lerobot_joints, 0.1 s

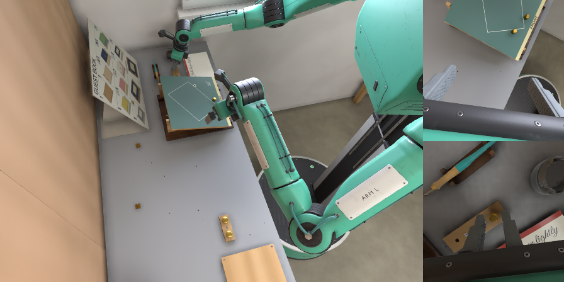R joints 39 28 -33 47 38 -63 14, 718 -438 42, 23 -5 -97, -18 -98 1, 26. L joints 38 23 -55 112 45 -86 5, 515 2 258, 21 -37 -91, -87 -50 0, 110. Torso joints 854. Base. Camera 588 581 1019, -4 -53 -85, -100 0 4
{"right_j1.pos": 38.7, "right_j2.pos": 27.8, "right_j3.pos": -32.7, "right_j4.pos": 47.3, "right_j5.pos": 37.6, "right_j6.pos": -63.4, "right_j7.pos": 13.9, "right_grip.pos": 23, "left_j1.pos": 38.1, "left_j2.pos": 23.1, "left_j3.pos": -55.4, "left_j4.pos": 112.3, "left_j5.pos": 44.8, "left_j6.pos": -86.1, "left_j7.pos": 5.4, "left_grip.pos": 100, "t1.pos": 854.2, "forward.pos": 0.0, "left.pos": 0.0, "turn_left.pos": 0.0}

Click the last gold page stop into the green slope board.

{"right_j1.pos": 38.6, "right_j2.pos": 27.4, "right_j3.pos": -32.8, "right_j4.pos": 46.4, "right_j5.pos": 37.4, "right_j6.pos": -62.3, "right_j7.pos": 13.6, "right_grip.pos": 24, "left_j1.pos": 38.1, "left_j2.pos": 23.1, "left_j3.pos": -55.4, "left_j4.pos": 112.2, "left_j5.pos": 44.8, "left_j6.pos": -86.1, "left_j7.pos": 5.4, "left_grip.pos": 100, "t1.pos": 854.2, "forward.pos": 0.2, "left.pos": 0.0, "turn_left.pos": 0.0}
